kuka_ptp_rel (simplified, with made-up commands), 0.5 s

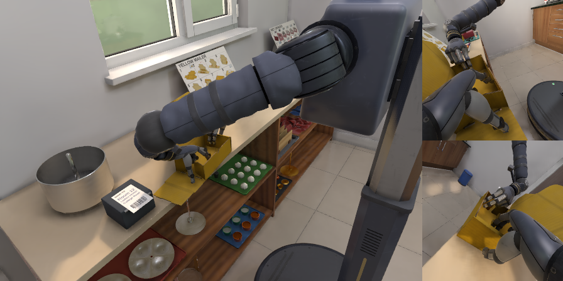R joints 39 19 -45 58 98 -70 -93, 523 -45 823, -1 36 -93, -15 92 35, 42, tips 15 19 124, 23 75 125, 6 75 125, -11 42 66, -21 39 59. L joints 63 35 -104 63 -33 59 93, 452 133 816, -36 -22 -90, -6 97 -22, 96, tips 15 12 123, 23 -96 127, 6 -106 125, -10 -40 66, -24 -38 60. Torso joints 776. Base. Camera -121 715 1433, 56 -64 -52, -78 -62 -8

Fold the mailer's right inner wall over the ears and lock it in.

R: PTP_REL {A1 -0.08, A2 -0.33, A3 0.43, A4 -1.18, A5 0.58, A6 -0.28, A7 -1.14}
R: GRIP(41.2)
R: SET_ring({ring_x 0.3, ring_y -2.3, ring_z -1.1})
L: PTP_REL {A1 0.02, A2 -0.04, A3 -0.01, A4 -0.02, A5 -0.01, A6 0.00, A7 0.05}
L: SET_index({index_x -0.1, index_y -2.6, index_z -0.3})
L: SET_ring({ring_x 1.0, ring_y -0.2, ring_z -0.8})
